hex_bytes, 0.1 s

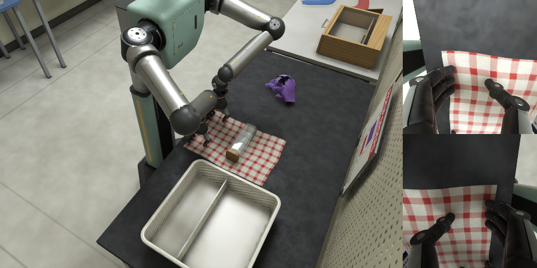R -15 1124 915, -2 100 1, -85 -2 52, 57, tips 0 -38 145, 23 37 147, 0 36 147, -23 37 147. L 85 1127 1081, 0 100 1, 84 1 -54, 56, tips 0 38 145, 23 -36 147, 0 -36 147, -23 -36 147. Base. Camera 1147, 0 76 65, 100 0 0

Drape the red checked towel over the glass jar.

8018038168008008008E88008008008008008008008008008008008008007FF8068008008008EC800800800800800800800800800800800800800800800
